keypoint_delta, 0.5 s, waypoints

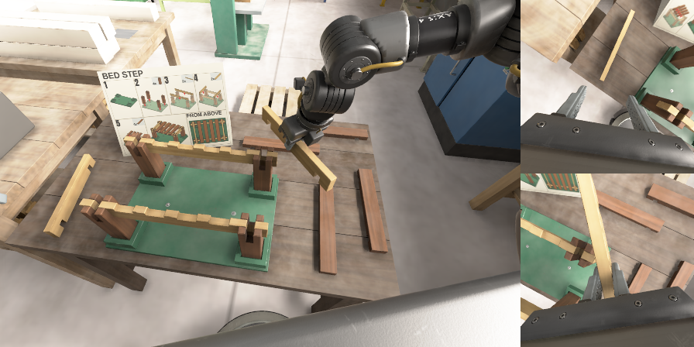R 86 455 441, -18 94 30, 86 0 50, 18. L -600 441 254, -9 94 33, 97 0 25, 72. Base. Head -10 53. Camera 698, 0 80 60, 100 0 0

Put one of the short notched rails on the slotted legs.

R388497407564500531539500489 L500500500 B500500500
